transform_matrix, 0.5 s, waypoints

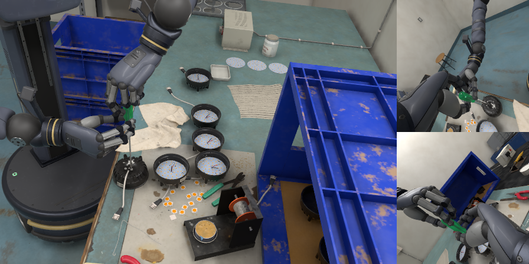R 602 -40 203, 9 100 1, 100 -9 0, 13, tips 15 31 124, 24 60 126, 7 58 125, -10 43 56, -22 41 51. L 598 -32 249, 0 1 -100, -2 100 1, 26, tips 15 -26 124, 24 -67 125, 6 -68 125, -10 -41 66, -21 -39 60. Camera 1139 -360 743, -52 53 -67, 65 75 9
right matrix: -0.002 0.996 0.090 0.602 -0.006 -0.090 0.996 -0.040 1.000 0.001 0.007 0.203; gripper: 0.013; thumb: 0.015 0.031 0.124; index: 0.024 0.060 0.126; middle: 0.007 0.058 0.125; ring: -0.010 0.043 0.056; little: -0.022 0.041 0.051
left matrix: -1.000 -0.021 -0.002 0.598 -0.021 1.000 0.012 -0.032 0.002 0.012 -1.000 0.249; gripper: 0.026; thumb: 0.015 -0.026 0.124; index: 0.024 -0.067 0.125; middle: 0.006 -0.068 0.125; ring: -0.010 -0.041 0.066; little: -0.021 -0.039 0.060

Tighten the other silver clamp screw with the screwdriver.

right matrix: 0.001 0.996 0.090 0.601 -0.003 -0.090 0.996 -0.040 1.000 -0.001 0.003 0.201; gripper: 0.000; thumb: 0.017 0.052 0.117; index: 0.022 0.047 0.122; middle: 0.005 0.050 0.121; little: -0.021 0.041 0.051
left matrix: -0.656 -0.755 -0.005 0.598 -0.755 0.656 0.011 -0.033 -0.005 0.011 -1.000 0.249; gripper: 0.027; thumb: 0.015 -0.027 0.124; ring: -0.010 -0.040 0.066; little: -0.021 -0.039 0.059
